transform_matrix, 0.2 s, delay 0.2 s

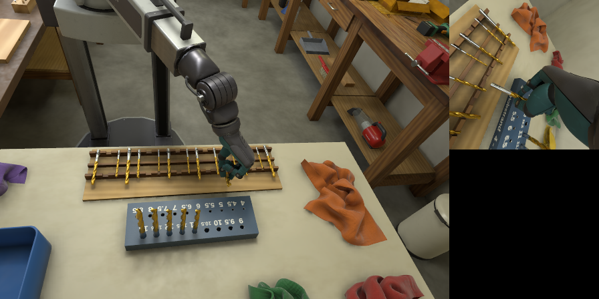R 611 312 895, 26 -31 -91, 36 91 -21, 0, tips 22 37 122, 22 57 122, 6 29 74, -9 26 81, -17 28 71. Base. Camera 988 141 1468, -61 24 -75, 19 97 15
matrix: -0.895 0.363 0.259 0.611 0.277 0.908 -0.314 0.312 -0.349 -0.210 -0.913 0.895; gripper: 0.000; thumb: 0.022 0.037 0.122; index: 0.022 0.057 0.122; middle: 0.006 0.029 0.074; ring: -0.009 0.026 0.081; little: -0.017 0.028 0.071
base: 0.000 0.000 0.000

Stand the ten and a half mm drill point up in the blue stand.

matrix: -0.720 0.514 0.466 0.654 0.302 0.837 -0.457 0.292 -0.625 -0.188 -0.758 0.910; gripper: 0.001; thumb: 0.022 0.047 0.118; index: 0.021 0.049 0.120; ring: -0.009 0.026 0.080; little: -0.016 0.028 0.071
